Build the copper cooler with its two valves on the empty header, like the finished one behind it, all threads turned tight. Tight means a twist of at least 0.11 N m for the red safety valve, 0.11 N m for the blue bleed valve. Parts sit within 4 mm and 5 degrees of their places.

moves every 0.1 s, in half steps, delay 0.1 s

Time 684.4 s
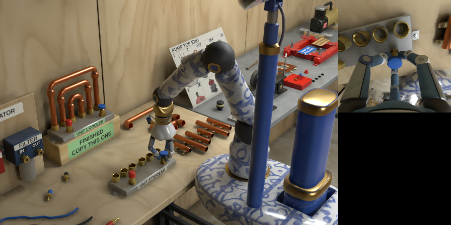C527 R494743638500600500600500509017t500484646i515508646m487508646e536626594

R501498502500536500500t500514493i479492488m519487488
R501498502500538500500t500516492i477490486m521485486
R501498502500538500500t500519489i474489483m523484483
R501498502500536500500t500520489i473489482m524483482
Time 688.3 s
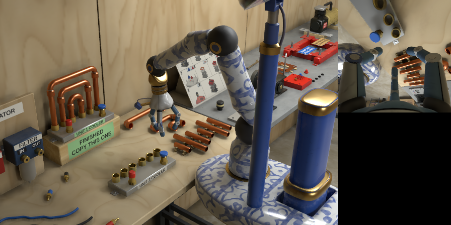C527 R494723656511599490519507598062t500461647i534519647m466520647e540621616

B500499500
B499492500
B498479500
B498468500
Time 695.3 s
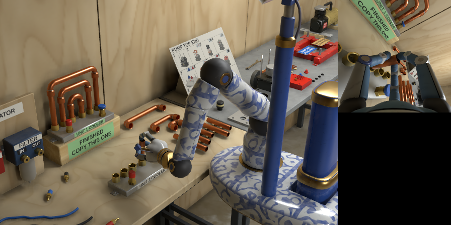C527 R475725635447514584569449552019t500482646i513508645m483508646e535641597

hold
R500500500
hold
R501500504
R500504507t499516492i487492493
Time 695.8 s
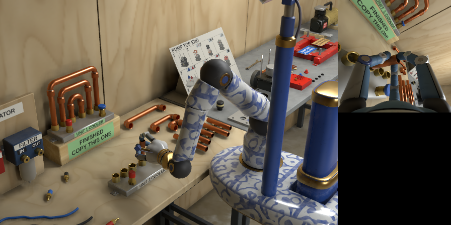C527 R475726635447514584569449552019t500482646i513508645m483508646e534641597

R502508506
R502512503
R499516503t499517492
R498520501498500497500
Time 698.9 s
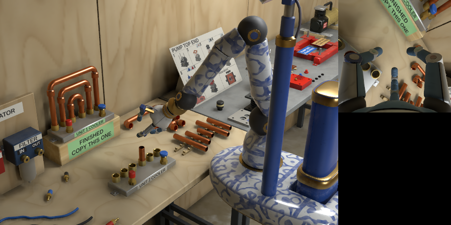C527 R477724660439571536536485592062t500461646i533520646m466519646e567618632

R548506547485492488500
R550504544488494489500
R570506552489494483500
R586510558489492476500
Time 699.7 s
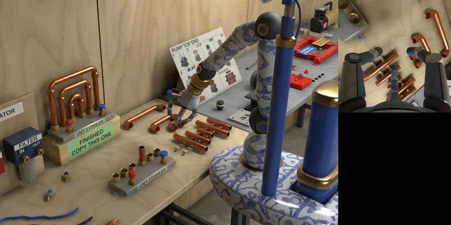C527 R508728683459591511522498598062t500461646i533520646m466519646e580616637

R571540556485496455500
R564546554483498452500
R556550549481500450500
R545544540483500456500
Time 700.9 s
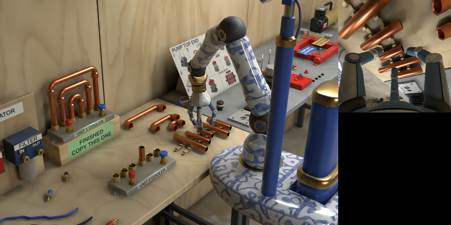C527 R533744700511599490519507598062t500461646i533520646m466519646e551625653

R499532498t500505500i496498500m504498500
R504518495501500502500t500505500i497497500m504498500
R507506496t500505500i497498500m504498500
Rt500505500i497498500m504498500
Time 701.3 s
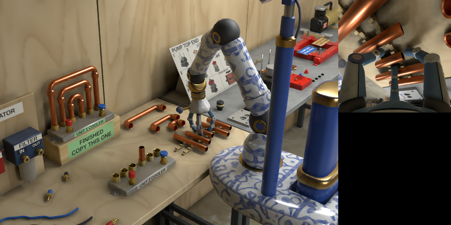C527 R533751700511599491518507598051t500467646i529517646m471517646e548628656

Rt500504500i496498500m504498500
Rt500504500m504498500
Rt500504500i496498500m504498500
Rt500504500i496498500m504498500
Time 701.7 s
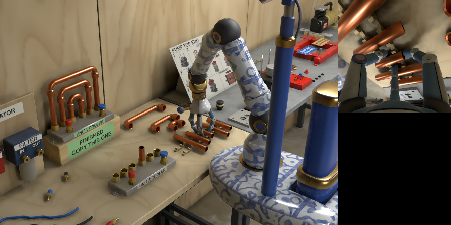C527 R533751699511599491518507598041t500473646i526515646m476514646e548627656

Rt500504500m504498500
Rt500504500i496498500m504498500
Rt500504500i496498500m504498500
Rt500504500i496498500m504497500
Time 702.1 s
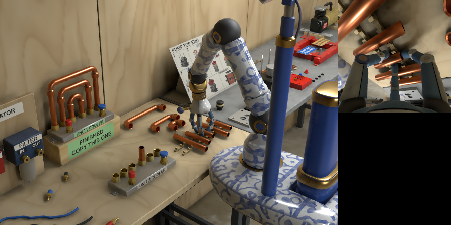C527 R533751699511599491518507598032t500478646i522513646m480512646e548627656

Rt500504500i496498500m504497500
Rt500499500i501500500m501499500
Rt500506498i493495497m507496497
Rt500512494i485491492m514492492
hold
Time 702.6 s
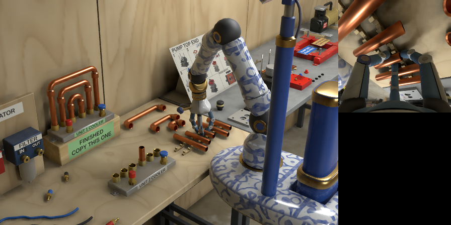C527 R533751699511599491518507598027t500480647i520512647m483510647e548627656

Ri487493494
Rm512492493
hold
hold
R499474498
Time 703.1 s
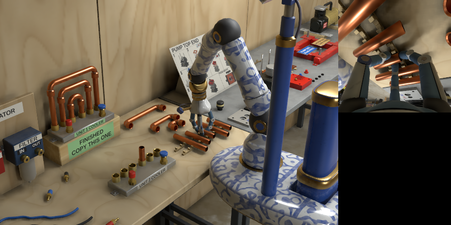C527 R533751699511599491519507598022t500482646i518511646m485510646e548627656

R496450493501500504500
R483444482503502515500i489493495m511491494
R470448469505504526500
R455450458505504537500t500512494i487492493m513489492
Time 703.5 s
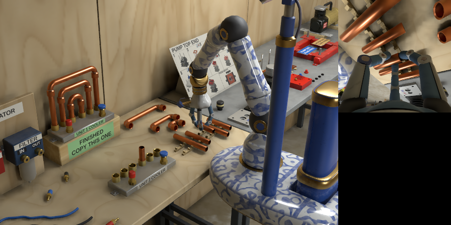C527 R531742698505600492519507598022t500482646i518510646m484510646e555623651

R443452449508506545500t500513494i485491492m515488491
R433454446506508546500t500515493i483490491m517487490
R428454445504506543500m517487489
R424456450505504540500
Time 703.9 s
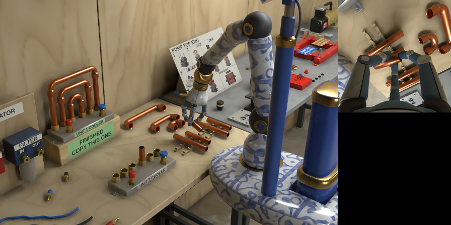C527 R518732687474597498521508597022t500482646i517510645m484510646e573617641

R419458450505504537500
R418460448506504532500
R420462447508502526500
R420462445511498524500
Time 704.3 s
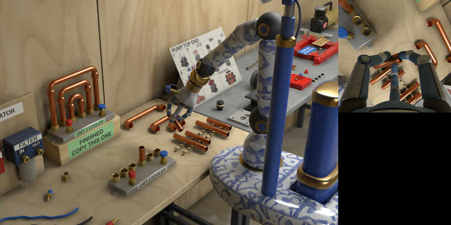C527 R500722676450586504522509597021t500482646i516510645m484509646e582616636

R419464438515498523500
R421468435521498525500
R425470430527496523500
R432474422534498523500
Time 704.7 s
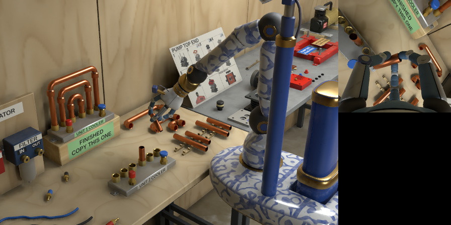C527 R482715663435575513521501598021t500482646i516510645m484509646e582616634

R435478416541498526500t500515492i485491492
R443492413545500528500
R455512413543502529500e398518454
R471536416541502530500e376534431
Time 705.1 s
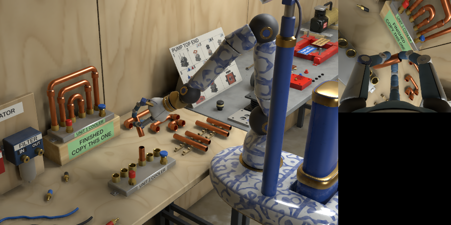C527 R468711647424556533522475594021t500482646i516510645m484509646e572617631

R488556419540502531500
R503570428536500529500
R516570441531498522500
R516546466519498514500
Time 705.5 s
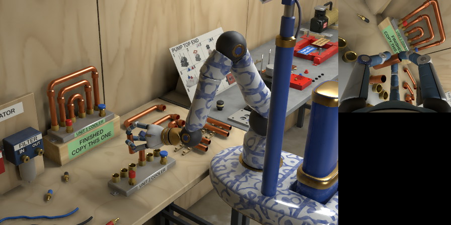C527 R465721630415526546531454583021t500482646i516510645m484509646e544628613

hold
Rt500510495i492494496m512490493
hold
hold
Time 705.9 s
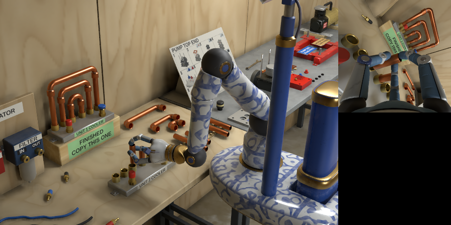C527 R467726626413517547534450580022t500482646i517510645m484509646e536636605

Ri491495496
R498502501
R495508503
R495512503
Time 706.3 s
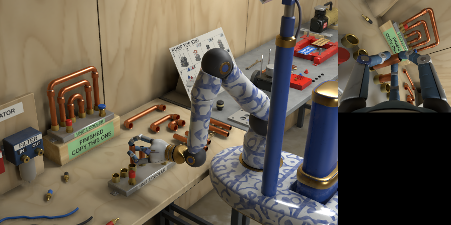C527 R466726626414517547533449580022t500481646i517509645m484509646e536636605

R497514502
R500518500
R500520500
R500520500
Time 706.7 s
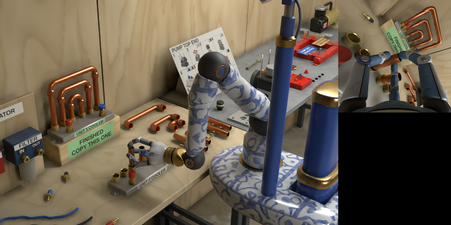C527 R466730626414517547534449579022t500481646i517510645m484509646e533639604

R501518502498500501500
R503518501
R500514500
R500510500
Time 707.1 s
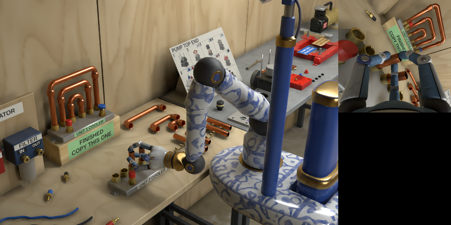C527 R466734626413517547534450580022t500481646i517510645m484509646e529643603

Rt499512495i492495497m512490493
Rt499512495i491494496m513489492
Rt499514494i489492494m514488491
Rt499515492i486491492m516486489
R500500500500502500500t500508497i493495497m508493496
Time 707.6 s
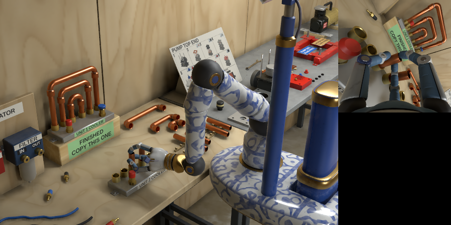C527 R466735626413517547534450580022t500481646i517510646m484509646e528644602

R502500499t500499500i500500501m500500501
R504498499500500500500i501501500m499501500
R506496498t500498500i502501500m499501500
R510492493t500498500m498501499
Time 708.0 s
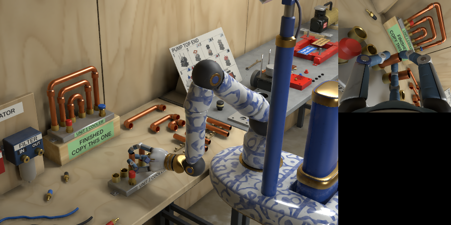C527 R466735626414517548535450580025t500480646i518510646m483510647e528644602

R518484491t500498499i503502500m498501499
R523474492502500496500t500492500i508504500m492504500
R524468494507500486500t500486500i512507500m487507500
R523466499516498470500t500482501i516509501m484509501
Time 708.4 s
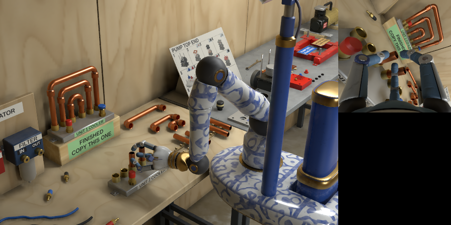C527 R470732625414517548534449579032t500476646i521512646m480512646e532640602

R521470510526496452500t500484501i514508501m485509501
R522478519530490440500t500490500m490506500
R520482520528480434500t500495500i505503500
R516484532525474433500
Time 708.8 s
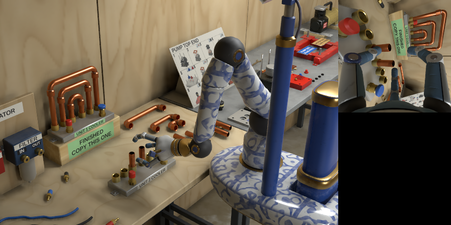C527 R475726626421537549510429570069t500457647i537521647m463521647e548627612

R511490550521468438500
R504500572515472450500
R497508590511480462500
R494516600507486471500
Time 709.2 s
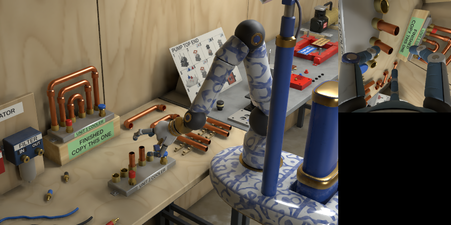C527 R478725637434563541462425554074t500455647i539522647m461523646e563619625

R494522604505490478500
R497526605503492479500
R499528604501490480500
R503528603500480478500
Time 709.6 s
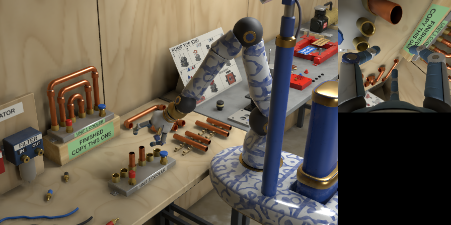C527 R477730659444573538444432548074t500455647i539522647m461523646e561619631

R511528600499470472500
R523526590499458469500
R536518572496444469500
R549508556495436470500e510506556
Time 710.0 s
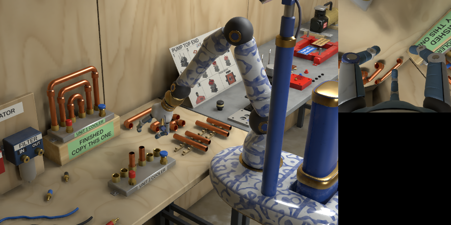C527 R479736680452584526422446532074t500455647i539522647m461523646e556621640

R559498535494430473500
R571492518495426477500
R586490508496426483500
R595492495495428489500
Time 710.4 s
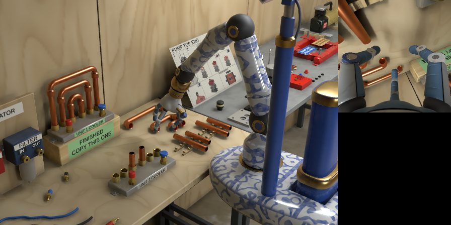C527 R493737688464593499408464487074t500455647i539522647m461523646e559622650

R599498487495436492500
R599506480495446496500
R598512474497456499500
R594518469498464501500
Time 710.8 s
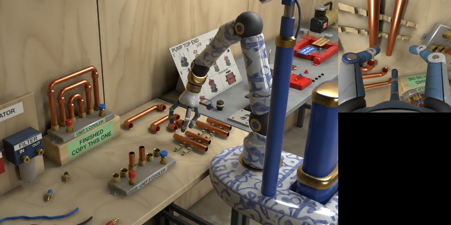C527 R514736685473594481423467445074t500455647i539522647m461523646e567620651

R587522465497470502500
R567520470498478501500
R531510485499490498500
R507502496
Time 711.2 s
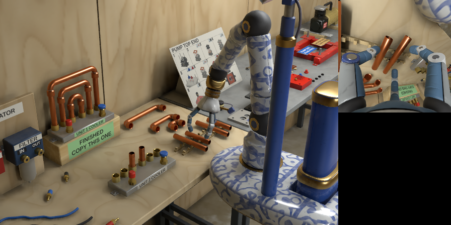C527 R533740678476594474439465429074t500455647i539522647m461523646e572619650

hold
hold
R498518501t500505500i495498500m504498500
R497536502
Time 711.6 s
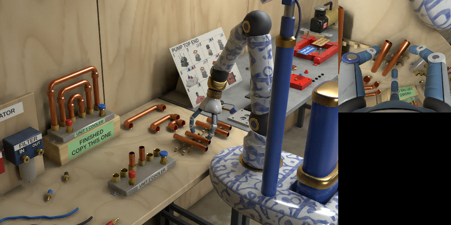C527 R534741678478594473439465429074t500455647i539522647m461523646e572619650

R498540504t500505500i495498500m504498500
R498532501t500505500i495497500m504497500
R500518500t500505500i496497500m504497500
Rt500505500i495497500m504498500
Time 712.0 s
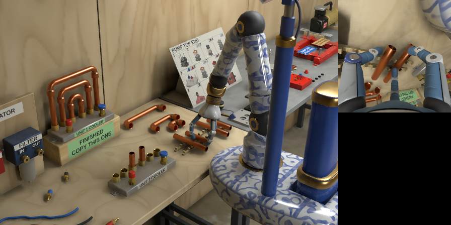C527 R533748678478594473439465429063t500461647i534520647m465520646e568621657

Rt500505500i495497500m504498500
Rt500505500i495497500m504498500
Rt500505500i495497500m504498500
Rt500501500i495497500m504498500
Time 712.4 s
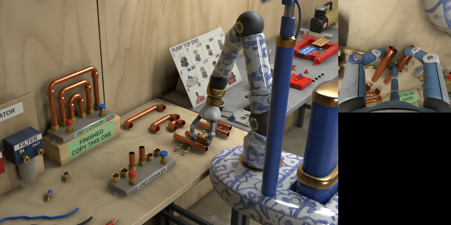C527 R533749678478594473439465429051t500467647i528517647m470518646e568621657

Ri495497500m504498501
Ri495497500m504498501
Ri495497500m504497500
Ri495497500m505497500
